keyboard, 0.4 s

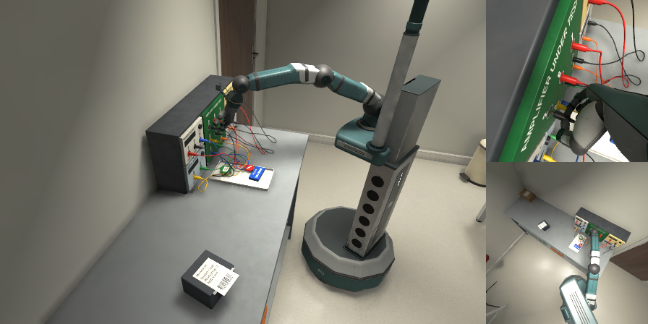R -126 670 1185, -65 56 -51, 25 79 56, 2, tips 17 34 106, 20 57 108, 6 45 63. Base. Camera 857, 0 58 81, 100 0 0

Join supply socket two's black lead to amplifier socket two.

> a4 w1 x2 thumb 1 7 -4 index 1 -7 -4
